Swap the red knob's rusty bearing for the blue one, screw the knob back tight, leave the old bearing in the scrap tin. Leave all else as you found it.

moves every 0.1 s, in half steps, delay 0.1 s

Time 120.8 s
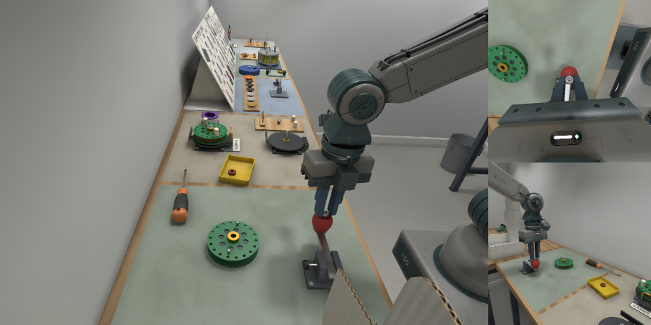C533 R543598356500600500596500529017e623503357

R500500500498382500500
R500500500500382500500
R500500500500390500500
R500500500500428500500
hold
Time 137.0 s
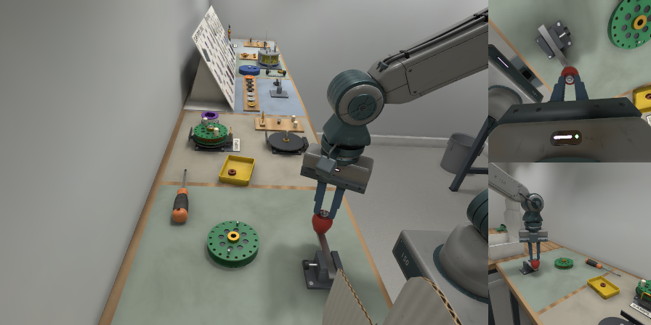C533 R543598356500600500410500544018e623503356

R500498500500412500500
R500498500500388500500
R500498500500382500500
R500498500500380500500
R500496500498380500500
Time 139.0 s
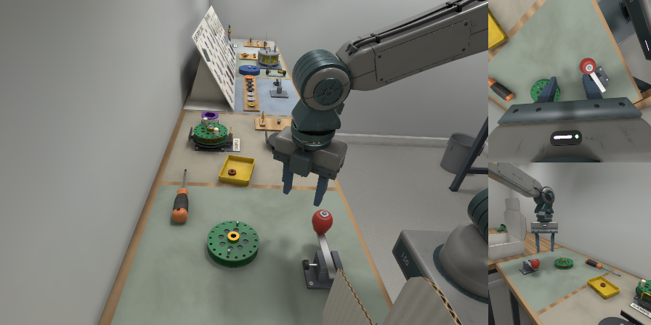C533 R529591360507599512586500450058e609506358

R407510524525470490500
R405514526525470492500
R405518524525470494500
R403522525526470496500
R403524525526470496500
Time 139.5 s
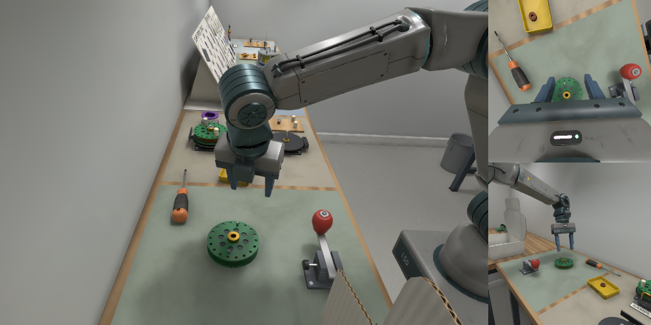C533 R505593367509593535597500474058e584518356

R403528527526470498500
R403532525526470498500
R406536522526472500500
R416538521523474503500
R434536516519480503500
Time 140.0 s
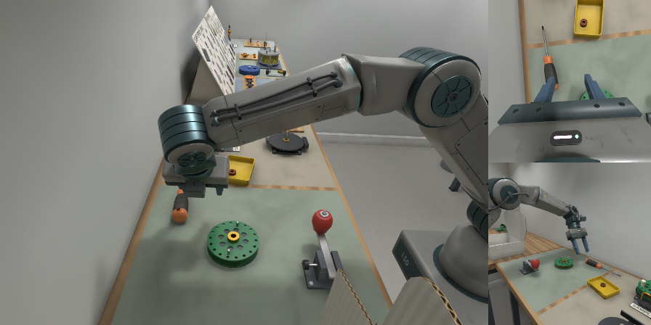C533 R480600373501583556600499500058e565534352

R451526511512484502500
R473514506
R490504501502496502500
hold
R502500500
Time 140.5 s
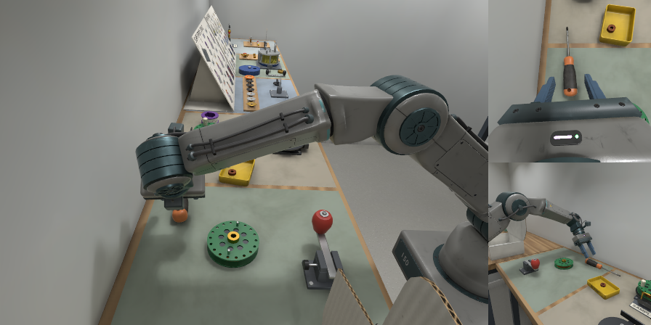C533 R470606376493577564599500511058e559543350

hold
R500502502
R499516504
R499532508500502500500
R500544512
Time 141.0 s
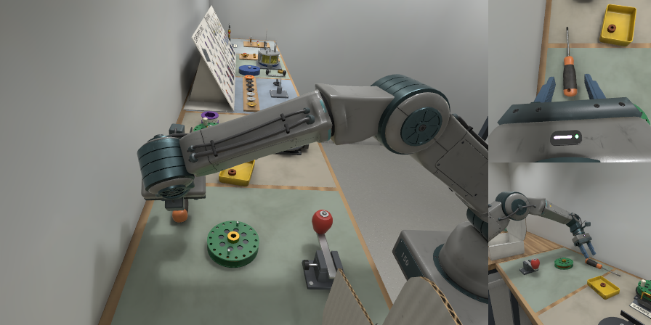C533 R470607376493577564599500511058e559543350

R498548512
R499540510
R499528506
R500514502
hold
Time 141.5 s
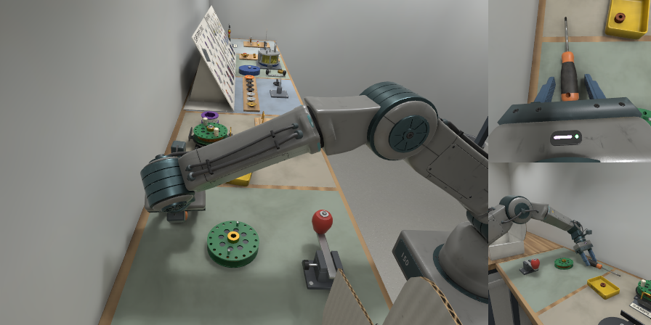C533 R469617379494577564599500510058e556546350

hold
R500500500500500500460
R500500500500500500460
R500500500500500500460
R500500500500500500467
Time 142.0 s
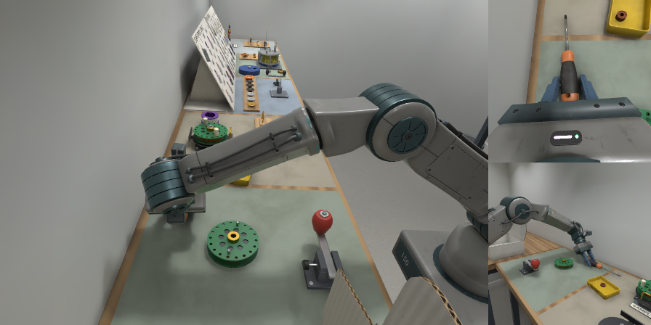C533 R469618379493577564599500510033e556546350

hold
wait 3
R502476500498502500500
R505454495496502501500
R520434483486506500500
R534432471475510498500
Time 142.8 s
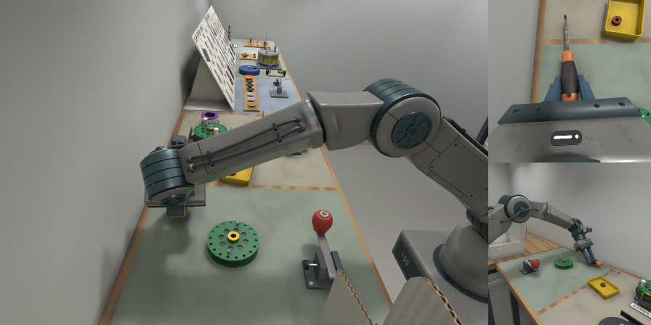C533 R470612378494578562600500509033e557545351

R542430467467514499500
R544432467465516499500
R546434469464516499500
R546434473464516499500
R549434478464514501500
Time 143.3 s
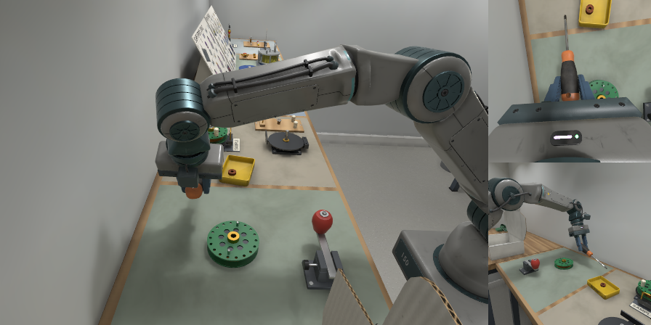C533 R481595369500593538600501497033e566533356

R550434480464514501500
R550436482464514503500
R551438486466516503500
R553442490466516505500
R555442492464516505500
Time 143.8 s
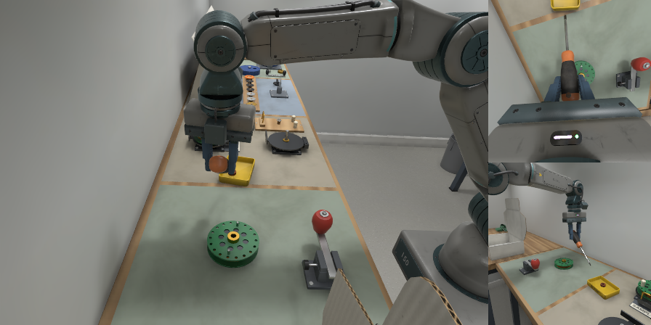C533 R493579365500600507599501483033e579522364

R558444493465514507500
R560446495465514507500
R564448496467514507500
R565450500467516509500
R567454502467514511500
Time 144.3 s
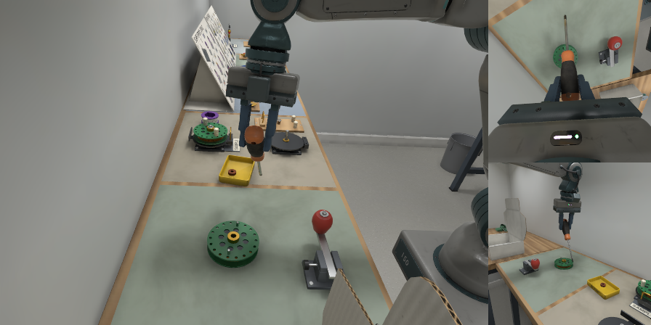C533 R509566363492597477596501470033e598511368

R571458502465514511500
R573460503465514511500
R575462503467516511500
R577464503470514513500
R579468502470514515500
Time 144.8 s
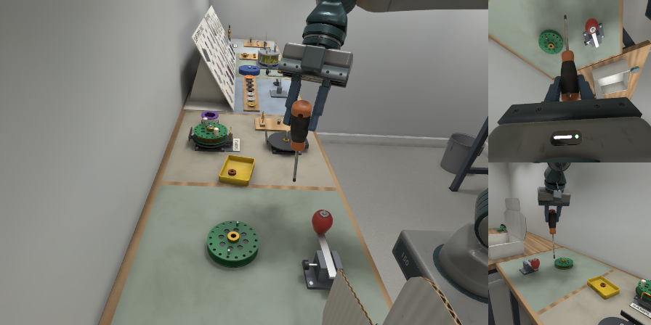C533 R527556364477585452591501458033e621504363

R577472503470514515500
R571480504473512512500
R551494503481508509500
R531508502489504506500
R512512500
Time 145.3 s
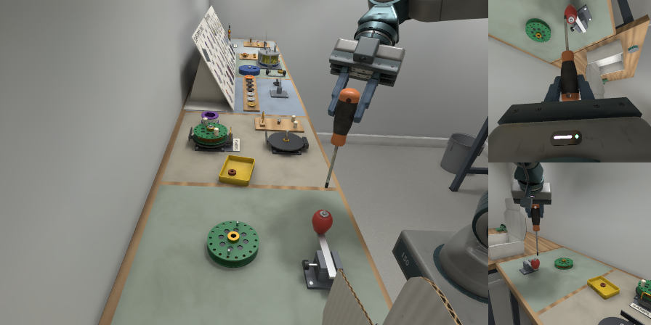C533 R544551364462569438586501449033e638503353

hold
hold
hold
R495506482
R491512465498500500500
R490516459
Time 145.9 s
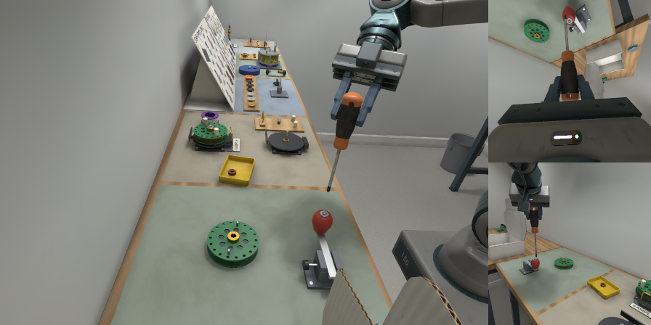C533 R544553363462568438586501449033e639503352

R491512469498502500500
R495506482
hold
R500500500
hold
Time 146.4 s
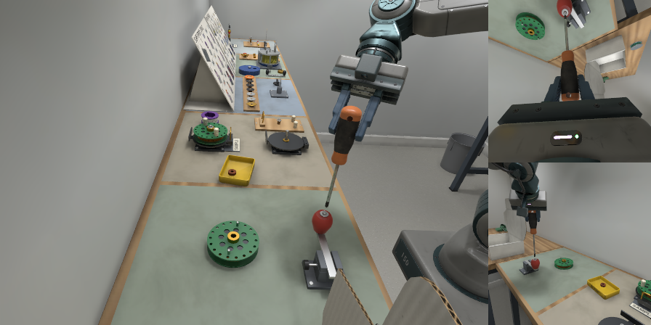C533 R543555356461567437585500448033e641503351

R500500500
R500502498
R499504496
R499506496
R498508498
R498508498
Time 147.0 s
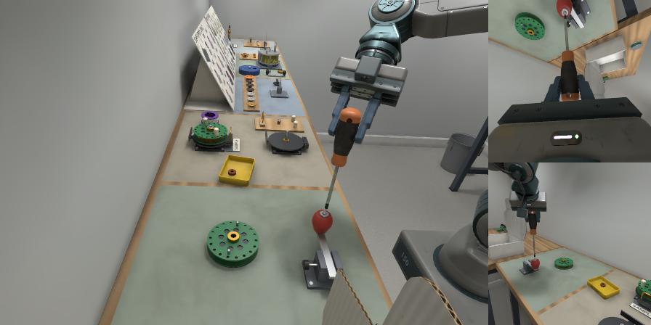C533 R542556356461567437585500448033e641503351

R498510498
R500508498
R500508500
R500506500
R500500500
